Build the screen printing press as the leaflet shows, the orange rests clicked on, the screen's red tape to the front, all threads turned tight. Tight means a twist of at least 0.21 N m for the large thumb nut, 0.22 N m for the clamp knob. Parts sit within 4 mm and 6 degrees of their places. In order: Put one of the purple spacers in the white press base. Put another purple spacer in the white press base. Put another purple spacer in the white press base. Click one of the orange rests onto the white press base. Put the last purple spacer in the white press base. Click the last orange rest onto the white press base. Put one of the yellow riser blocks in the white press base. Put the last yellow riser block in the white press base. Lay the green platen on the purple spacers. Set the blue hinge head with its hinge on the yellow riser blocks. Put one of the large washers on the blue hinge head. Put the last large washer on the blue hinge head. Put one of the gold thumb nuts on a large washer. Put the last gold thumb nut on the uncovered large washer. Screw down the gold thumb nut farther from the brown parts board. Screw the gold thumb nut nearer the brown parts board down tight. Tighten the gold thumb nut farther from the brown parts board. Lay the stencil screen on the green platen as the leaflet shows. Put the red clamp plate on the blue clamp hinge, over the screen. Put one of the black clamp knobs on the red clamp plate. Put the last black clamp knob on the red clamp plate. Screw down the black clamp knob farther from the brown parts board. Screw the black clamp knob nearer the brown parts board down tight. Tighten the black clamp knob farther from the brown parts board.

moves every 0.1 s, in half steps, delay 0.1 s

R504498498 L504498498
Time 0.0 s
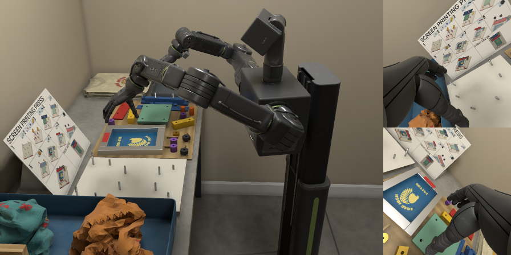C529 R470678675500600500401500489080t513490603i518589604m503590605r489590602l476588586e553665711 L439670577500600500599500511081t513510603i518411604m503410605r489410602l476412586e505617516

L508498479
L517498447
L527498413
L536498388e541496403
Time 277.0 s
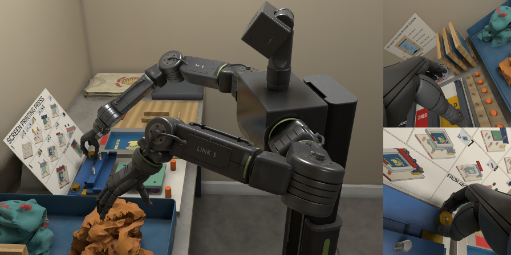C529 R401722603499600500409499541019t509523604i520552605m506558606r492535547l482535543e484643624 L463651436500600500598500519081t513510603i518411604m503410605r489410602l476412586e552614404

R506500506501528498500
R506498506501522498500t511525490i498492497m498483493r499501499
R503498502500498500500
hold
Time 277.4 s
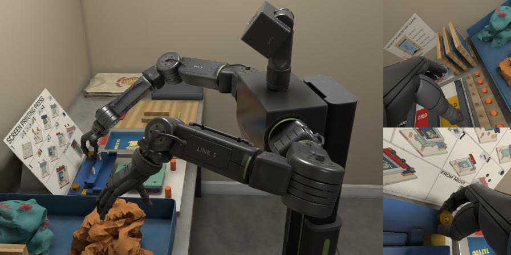C529 R401722603500600501414499552019t509523604i520552605m506558606r491536547l482535543e483644622 L463651436500600500598500519081t513510603i518411604m503410605r489410602l476412586e552614404

Rt512525490
hold
hold
Rt509522492i498493497m500485494
Rt504509498i499497499m500494498
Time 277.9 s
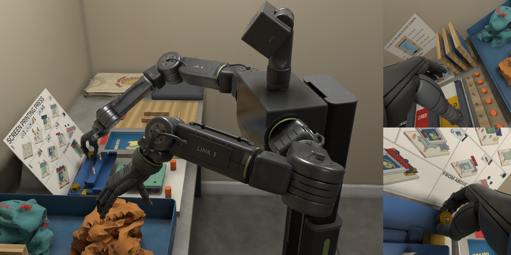C529 R401722603499600500412499547019t511523604i520553605m505558606r491536547l482535543e483644623 L463651436500600500598500519081t513510603i518411604m503410605r489410602l476412586e552614404

R504496505t499500500i500501500m499500500
R503494502t500499500i500501500m499501500
R503494502t500499500i500502500m500502500
Rt500499500i500502500m500502500
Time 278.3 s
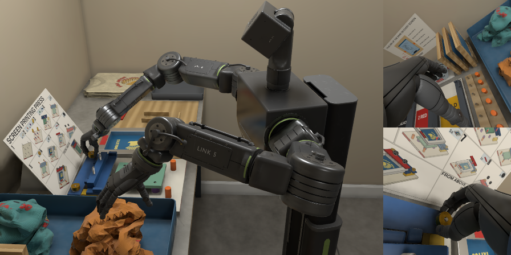C529 R401722603499600500412499548024t511521604i520555605m505560606r491536547l482535543e483644623 L463651436500600500598500519081t513510603i518411604m503410605r489410602l476412586e552614404

R503496502t500496500i500504500m500504500r500500501
R503490499t501490499i500511500m500508499l501498502
R503466495t501492500m500505499r500498505l500499504
R501442484500492500500t501495500r500499503
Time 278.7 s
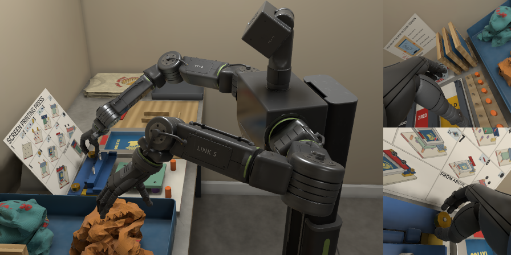C529 R401719603499600500412499548040t511513604i520565605m505567605r491535549l482533545e483643623 L463651436500600500598500519081t513510603i518411604m503410605r489410602l476412586e552614404

R499440457500466500500i500502500r500499505l500500502e504472505
R497456427500436500500t501500500r500499504l501499504e500480500
R496476405500416500500r500499504e495488492
R495490392500408500500r500500502e487494480
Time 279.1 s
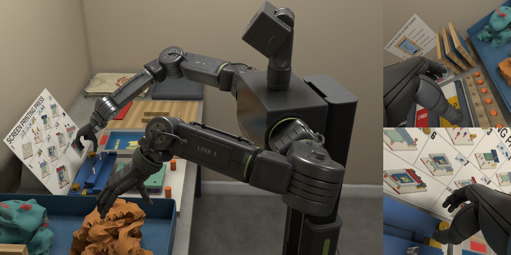C529 R401712595500600500403500526042t512512604i520567605m505567605r491534554l482533548e484639624 L463651436500600500598500519081t513510603i518411604m503410605r489410602l476412586e552614404

R494496387497406501500
R495496385497406501500
R495496385497406501500
R494496387499406502500
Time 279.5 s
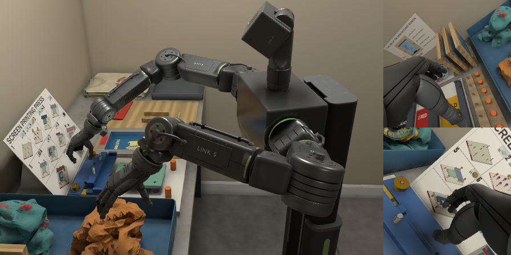C529 R399711573501600500407501464042t512512604i520567605m505567605r491534555l482532550e480640619 L463651436500600500598500519081t513510603i518411604m503410605r489410602l476412586e552614404

R494498390499408502500
R494502397497414501500
R498518421497434501500
R501534446497454501500
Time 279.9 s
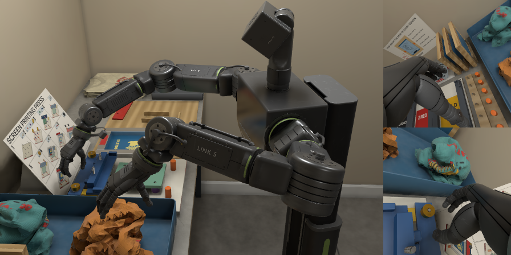C529 R398711557501600501432501426042t512512604i520567605m505567605r491534555l482532550e476646610 L463651436500600500598500519081t513510603i518411604m503410605r489410602l476412586e552614404

R502542471499476502500
R503540488
R504534498
R503528502
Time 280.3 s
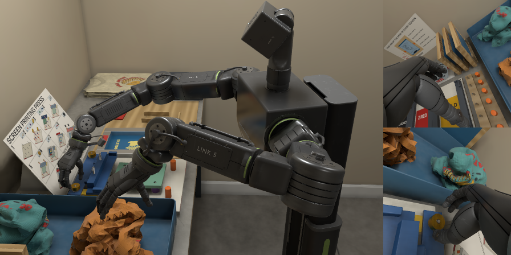C529 R397719551500600500444500417042t512512604i520567605m505567605r491534555l482532550e474655602 L463651436500600500598500519081t513510603i518411604m503410605r489410602l476412586e552614404

R503522502
R502512501
R502506501
hold
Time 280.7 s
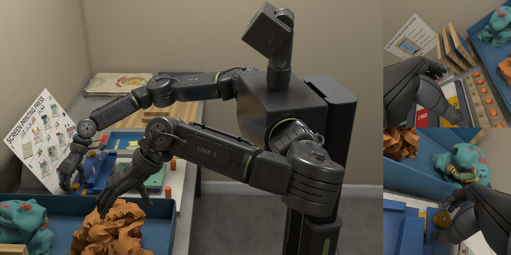C529 R397722551500600500444500417042t512512604i520567605m505567605r491534555l482532550e474657601 L463651436500600500598500519081t513510603i518411604m503410605r489410602l476412586e552614404

hold
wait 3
R504498500500498500500t500505500i500495500m500495500
R507498500500496500500
Rt500505500i500495500m500495500
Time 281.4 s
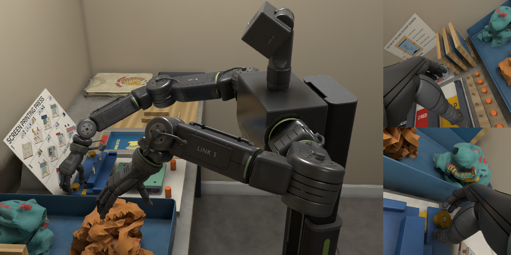C529 R398722551500600500445500417037t513514604i520564605m505564605r491534555l482532550e474657601 L463651436500600500598500519081t513510603i518411604m503410605r489410602l476412586e552614404

Rt500504500i500496500m500495500
Rt500503500i500496500m500495500
Rt500503500i500496500m500495500
Rt500504500i500496500m500495500
